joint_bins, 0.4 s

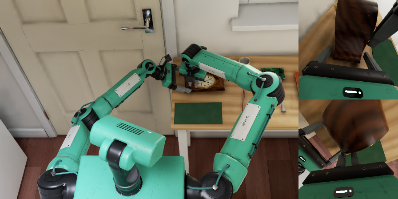R joints 101 31 -112 83 -83 72 68, 693 -182 84, 9 0 -100, -31 -95 -2, 16. L joints 65 2 -65 45 -70 54 -69, 749 -154 35, 4 -87 -50, -100 -5 0, 101. Torso joints 548. Camera -457 -212 1540, 59 12 -80, 6 -99 -11

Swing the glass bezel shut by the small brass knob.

131 130 129 132 129 131 130 36 128 133 128 135 128 129 131 246 128
